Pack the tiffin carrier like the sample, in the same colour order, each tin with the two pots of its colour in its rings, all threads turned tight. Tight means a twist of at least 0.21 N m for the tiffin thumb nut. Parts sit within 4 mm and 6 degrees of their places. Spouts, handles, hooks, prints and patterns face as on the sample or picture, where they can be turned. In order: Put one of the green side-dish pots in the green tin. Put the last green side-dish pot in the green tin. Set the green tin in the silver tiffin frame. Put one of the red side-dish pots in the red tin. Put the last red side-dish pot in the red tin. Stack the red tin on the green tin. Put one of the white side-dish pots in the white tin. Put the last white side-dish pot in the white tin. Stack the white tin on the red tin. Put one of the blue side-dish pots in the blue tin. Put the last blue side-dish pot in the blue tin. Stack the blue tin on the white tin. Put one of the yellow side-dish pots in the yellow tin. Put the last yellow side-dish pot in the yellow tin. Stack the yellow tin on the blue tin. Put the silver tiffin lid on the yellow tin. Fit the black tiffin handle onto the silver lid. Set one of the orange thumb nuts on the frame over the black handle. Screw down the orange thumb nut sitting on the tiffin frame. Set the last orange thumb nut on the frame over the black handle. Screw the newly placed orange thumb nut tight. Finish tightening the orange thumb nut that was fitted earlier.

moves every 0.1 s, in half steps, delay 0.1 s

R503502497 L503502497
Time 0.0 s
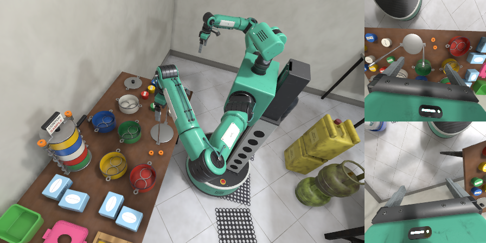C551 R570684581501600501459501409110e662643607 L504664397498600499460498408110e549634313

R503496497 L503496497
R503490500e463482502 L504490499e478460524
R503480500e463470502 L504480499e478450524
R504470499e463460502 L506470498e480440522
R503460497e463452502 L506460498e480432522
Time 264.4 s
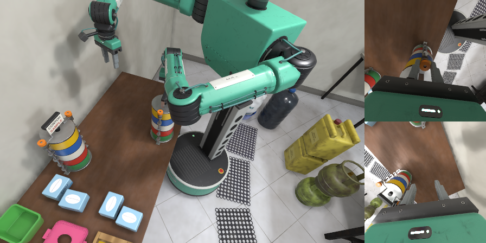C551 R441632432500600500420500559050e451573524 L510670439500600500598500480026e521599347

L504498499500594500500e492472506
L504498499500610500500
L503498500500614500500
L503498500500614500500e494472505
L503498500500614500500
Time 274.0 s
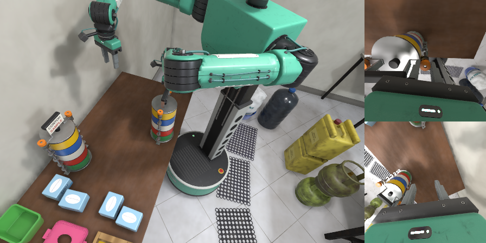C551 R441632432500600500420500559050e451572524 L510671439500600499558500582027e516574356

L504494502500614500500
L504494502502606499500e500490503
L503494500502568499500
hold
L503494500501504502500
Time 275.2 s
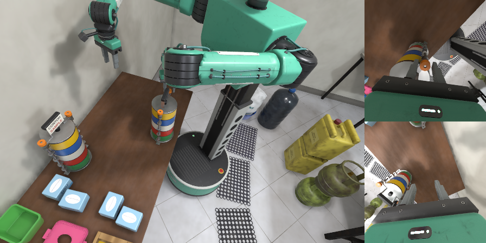C551 R441632432500600500420500559050e451573524 L510670439500600500596500530033e516572357

L504502499500424500500
L503500497500396500500e500508494
L503500497500386500500
L504498499500386500500
L506500500500386500500e502516493
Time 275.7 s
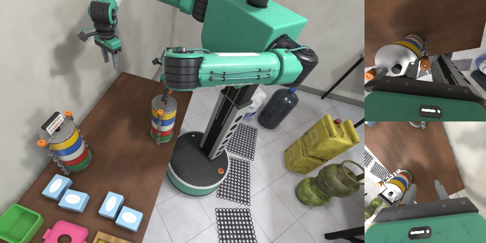C551 R441632432500600500420500559050e451572524 L510671439501600500542500591033e516575355

L502498499498386501500
L502498499498386501500e500510500
L503496500500386500500
L504500499500386500500e500514494
L504502499500386500500
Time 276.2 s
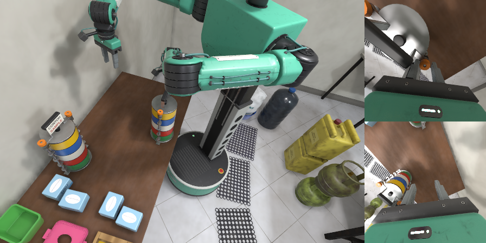C551 R441632432500600500420500559050e451572524 L510671439500600500443500582033e516578354

L502498499500386500500e502514493
L503498500500386500500
L504498499500386500500
L504498499500386500500e504518492
L504498499500386500500
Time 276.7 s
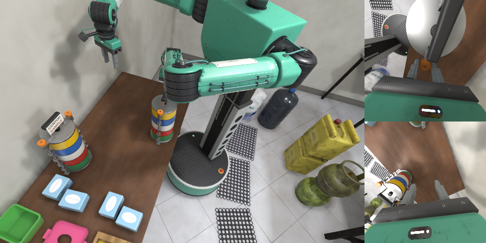C551 R441632432500600500420500559050e451572524 L510671439500600500400500494033e517582352

L503498500500386500500e502514496
L503500500500386500500
L502498499500386500500
L503498497500386500500e505522493
L504500499500386500500
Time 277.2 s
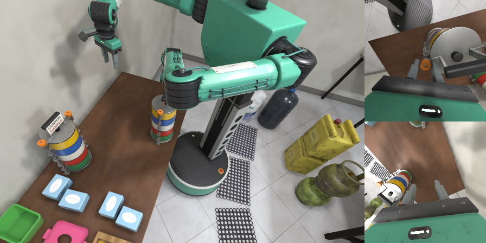C551 R441632432500600500420500559050e451573524 L510671439500600500464500407033e518587350

L504498502500386500500e503520495
L504500499500386500500
L503498500500386500500
L503498500500386500500e506526495
L503498497500386500500
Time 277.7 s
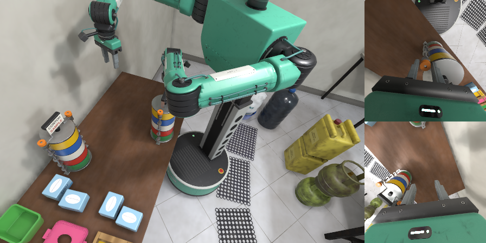C551 R441632432500600500420500559050e451573524 L510671439500600500561500421033e519593349

L503500497500386500500
L504500499500386500500e509534492
L503498500500410500500
L503498500498454501500
hold
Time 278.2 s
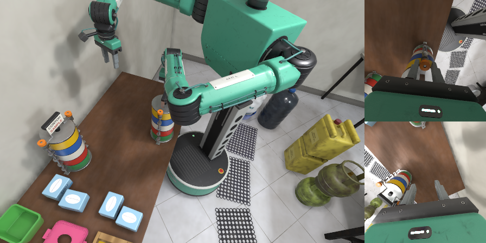C551 R441632432500600500420500559050e451573524 L510671439500600500598500481033e521600347

hold
hold
L504498499500508500492
L504498499500522500500
L503498500502556499492e496482501
